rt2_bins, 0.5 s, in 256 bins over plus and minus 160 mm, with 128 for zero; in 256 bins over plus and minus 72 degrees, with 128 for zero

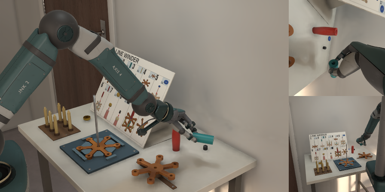R 700 117 869, 60 -40 -69, 56 83 0, 14, tips 15 25 124, 15 64 125, 7 45 62. Camera 184 -971 1538, 28 87 -40, 95 -31 -3

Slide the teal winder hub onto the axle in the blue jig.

0 128 128 164 128 128 128 255 128 128 128 128 128 128 128 128 128
